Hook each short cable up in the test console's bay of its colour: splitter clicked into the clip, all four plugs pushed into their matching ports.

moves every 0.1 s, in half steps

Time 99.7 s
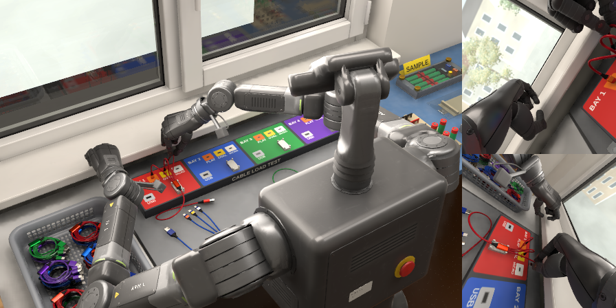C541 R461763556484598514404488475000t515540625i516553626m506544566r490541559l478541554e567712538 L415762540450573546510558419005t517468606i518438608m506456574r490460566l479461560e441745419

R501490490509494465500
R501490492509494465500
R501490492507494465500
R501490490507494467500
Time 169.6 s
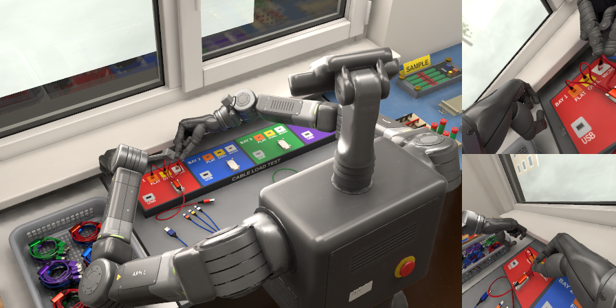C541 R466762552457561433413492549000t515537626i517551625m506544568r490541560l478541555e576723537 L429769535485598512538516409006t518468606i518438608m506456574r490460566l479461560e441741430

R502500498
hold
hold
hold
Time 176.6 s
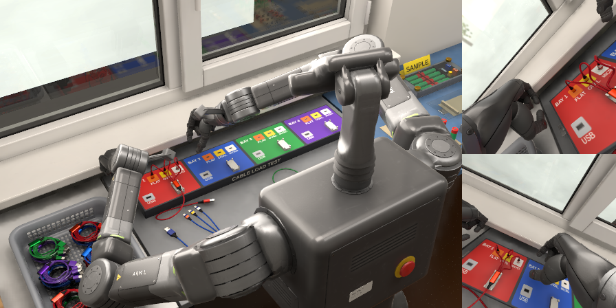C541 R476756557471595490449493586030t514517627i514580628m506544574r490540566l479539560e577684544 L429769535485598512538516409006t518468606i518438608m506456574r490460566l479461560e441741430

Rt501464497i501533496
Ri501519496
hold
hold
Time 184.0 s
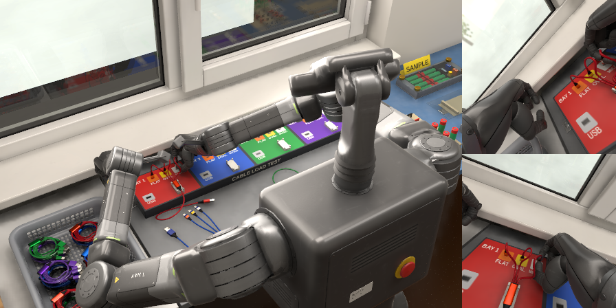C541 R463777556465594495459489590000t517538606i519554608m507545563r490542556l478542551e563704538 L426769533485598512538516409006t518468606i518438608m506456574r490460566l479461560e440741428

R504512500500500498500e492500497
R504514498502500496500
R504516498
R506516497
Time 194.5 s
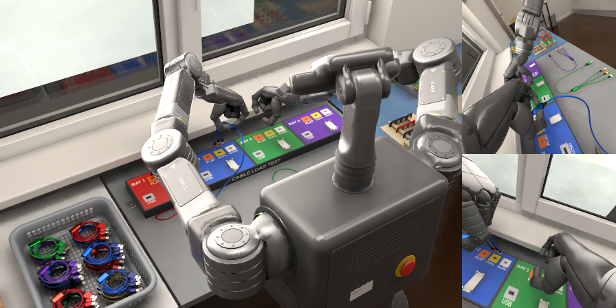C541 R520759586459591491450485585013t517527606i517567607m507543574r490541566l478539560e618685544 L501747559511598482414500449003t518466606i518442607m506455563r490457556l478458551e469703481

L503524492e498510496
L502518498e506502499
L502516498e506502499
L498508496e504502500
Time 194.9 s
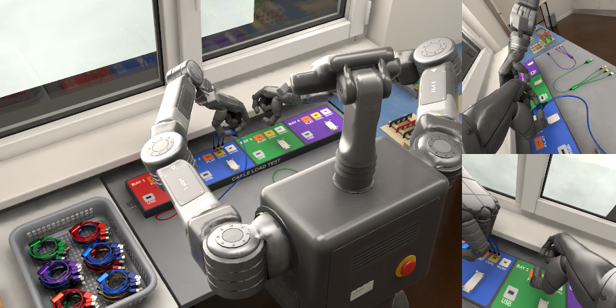C541 R520759587459591491450485585013t517527606i517567607m507543574r490541566l478539560e618685543 L501751558511598482414500449003t519466606i518442607m506455563r490457556l478458551e468704480

L498502496e502502500
Le504498502
hold
hold
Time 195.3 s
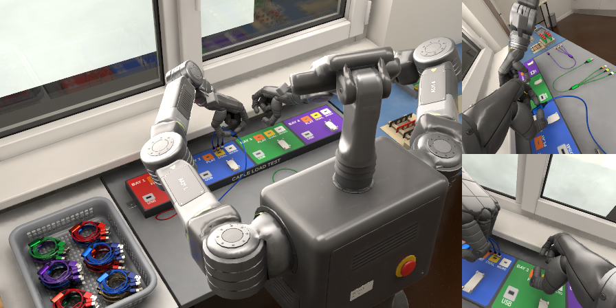C541 R520759587459591491450485585013t517527606i517567607m507543574r490541566l478539560e618685543 L501751558511598482414500449003t519466606i518442607m506455563r490457556l478458551e468704480

hold
hold
L500484496
L500472496e496480498
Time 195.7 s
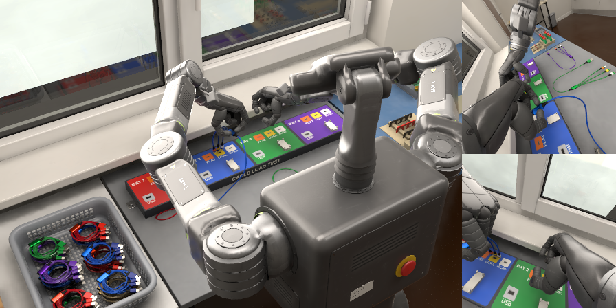C541 R520759587459591491450485585013t517527606i517567607m507543574r490541566l478539560e618685544 L501750558511598482414500449003t519466606i518442607m506455563r490457556l478458551e468704480

L503472490e486480495
L508484481
hold
L503498492
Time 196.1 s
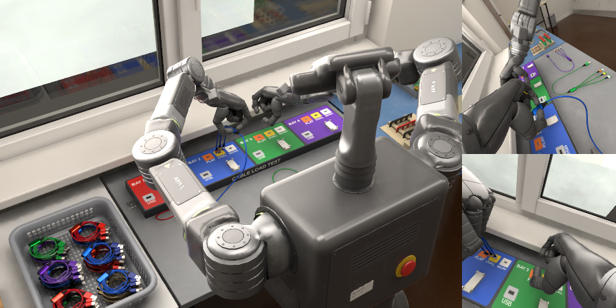C541 R520759586459591491450485585013t517527606i517567607m507543574r490541566l478539560e618685544 L502747556511598482414500449003t519466606i518442607m506455563r490457556l478458551e464701479

hold
hold
hold
hold
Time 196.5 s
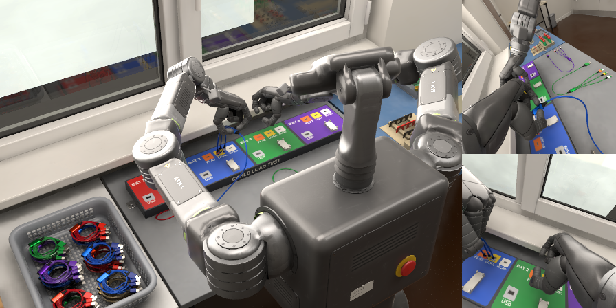C541 R520759587459591491450485585013t517527606i517567607m507543574r490541566l478539560e618685544 L502747556511598482414500449003t519466606i518442607m506455563r490457556l478458551e464702479

hold
hold
hold
L500502500
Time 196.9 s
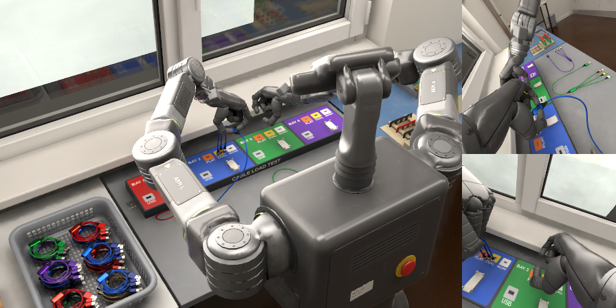C541 R520759587459591491450485585013t517527606i517567607m507543574r490541566l478539560e618685544 L502747556511598482414500449003t519466606i518442607m506455563r490457556l478458551e464702479

L500506504
L500510502e513496507
L500512500t499492497e506496503
L500512498e504500502
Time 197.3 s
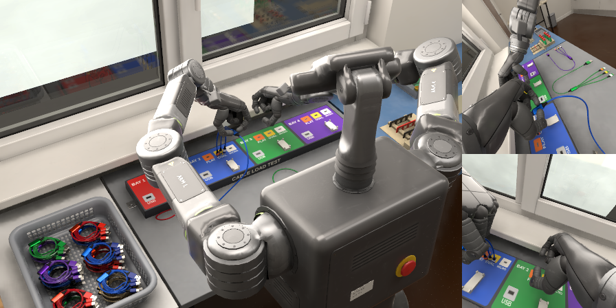C541 R520759587459591491450485585013t517527606i517567607m507543574r490541566l478539560e618685544 L502750557511598482414500449003t518466607i518442608m506455563r490457556l478458551e465701480

L500512496e506506501
hold
hold
hold
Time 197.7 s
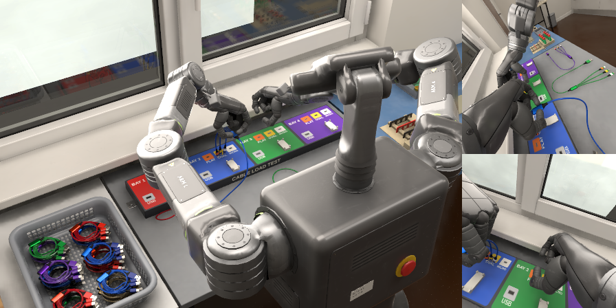C541 R520759587459591491450485585013t517527606i517567607m507543574r490541566l478539560e618685543 L502752557511598482414500449003t517466607i518442608m506455563r490457556l478458551e466702480

hold
hold
L500490496
L500484496
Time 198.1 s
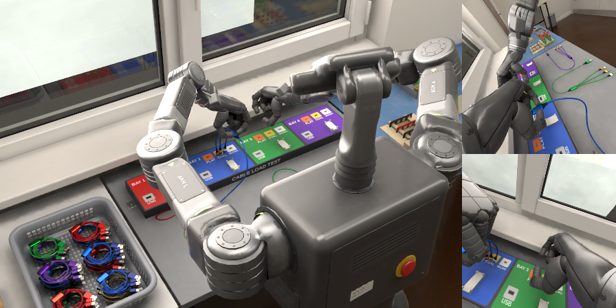C541 R520759587459591491450485585013t517527606i517567607m507543574r490541566l478539560e618685544 L502751557511598482414500449003t517466607i518442608m506455563r490457556l478458551e465702479

L500480496
L500484498
L498488500
L498492500
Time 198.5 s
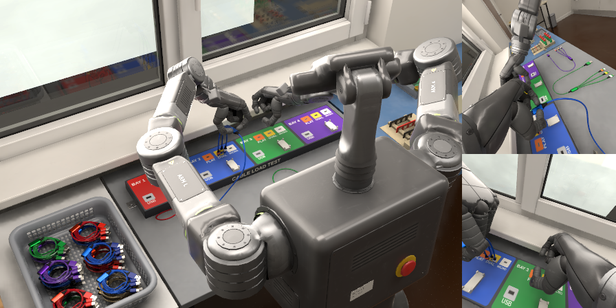C541 R520759586459591491450485585013t517527606i517567607m507543574r490541566l478539560e618685544 L502748558511598482414500449003t517466607i518442608m506455563r490457556l478458551e466700480

L496494500
L496494500
hold
L498496498
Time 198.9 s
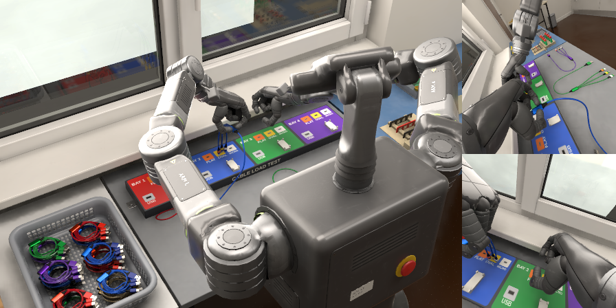C541 R520759587459591491450485585013t517527606i517567607m507543574r490541566l478539560e618685544 L502748558511598482414500449003t517466607i518442608m506455563r490457556l478458551e467700480

hold
L500498498
hold
hold
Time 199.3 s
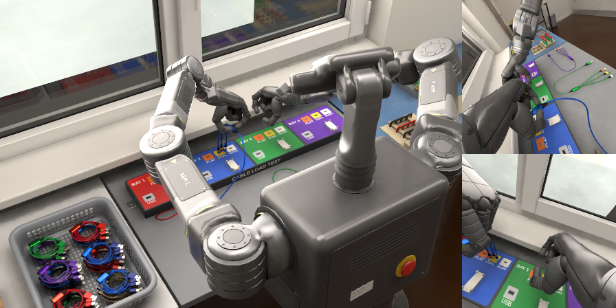C541 R520759587459591491450485585013t517527606i517567607m507543574r490541566l478539560e618685544 L502748559511598482414500449003t517466607i518442608m506455563r490457556l478458551e467700481

hold
hold
hold
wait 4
L499496494
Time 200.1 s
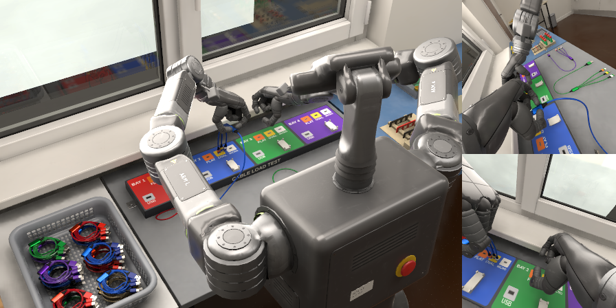C541 R520759587459591491450485585013t517527606i517567607m507543574r490541566l478539560e618685544 L502748559511598482414500449003t517466607i518442608m506455563r490457556l478458551e467700481

hold
hold
hold
L498502496
L498506496
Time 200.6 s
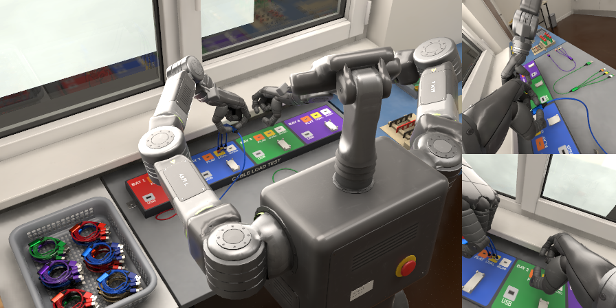C541 R520759587459591491450485585013t517527606i517567607m507543574r490541566l478539560e618685544 L502748558511598482414500449003t517466607i518442608m506455563r490457556l478458551e466700480

L498510496
L500510496
L500512496
L500512496
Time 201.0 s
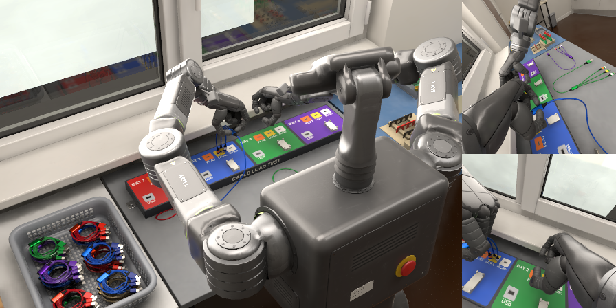C541 R520759587459591491450485585013t517527606i517567607m507543574r490541566l478539560e618685544 L501751558511598482414500449003t517466607i518442608m506455563r490457556l478458551e467701480

hold
hold
L500498496
hold
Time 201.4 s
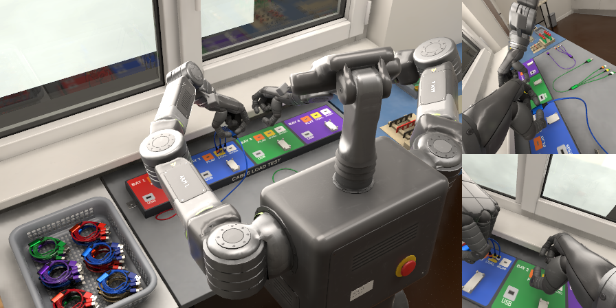C541 R520759587459591491450485585013t517527606i517567607m507543574r490541566l478539560e618685544 L501752558511598482414500449003t517466607i518442608m506455563r490457556l478458551e467702480

hold
L502508496504500502500
L501518494508500503500
L501524492511500507500
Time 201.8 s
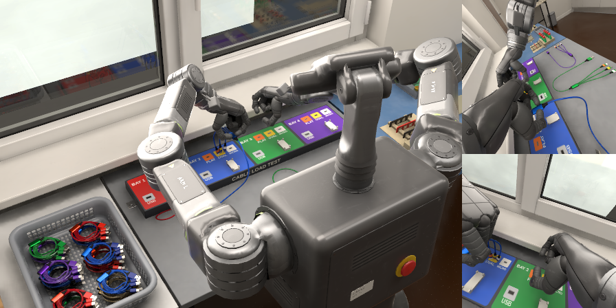C541 R520759587459591491450485585013t517527606i517567607m507543574r490541566l478539560e618685544 L502754558510598485414501449003t517466607i518442608m506455563r490457556l478458551e465704479

L501526490513500507500
L503528490515500509500e470512481
L503528490517500508500e472510483
L501524492515500509500
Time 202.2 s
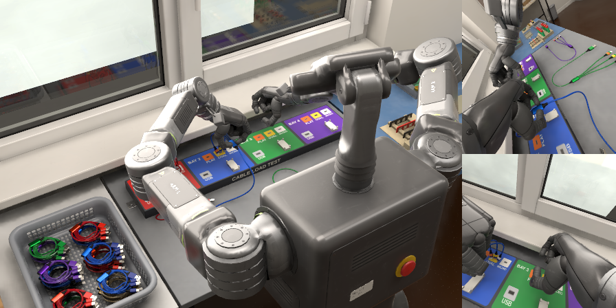C541 R520759586459591491450485585013t517527606i517567607m507543574r490541566l478539560e618685544 L502760557504600495414501449003t517466607i518442608m506455563r490457556l478458551e459706475

L499522494511500507500
L500514496506500503500
hold
hold
